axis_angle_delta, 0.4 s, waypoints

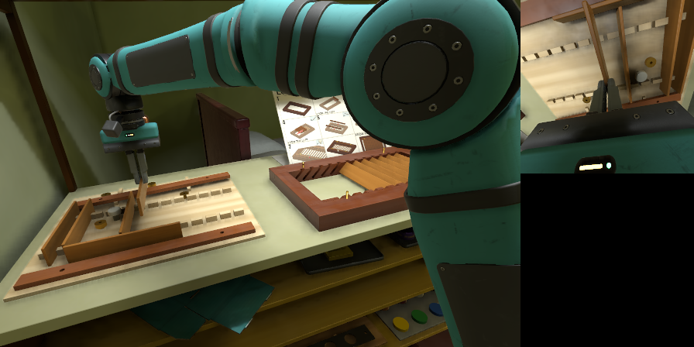R 558 588 120, -1 1 -100, -27 96 1, 5. Base. Camera -43 322 346, 93 -2 -37, -4 -100 -7

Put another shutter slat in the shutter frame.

position: 3.2 -15.5 0.5; rotation: 0.97 0.26 -0.03 11.2; gripper: 0.0
base: 0.0 0.0 0.0
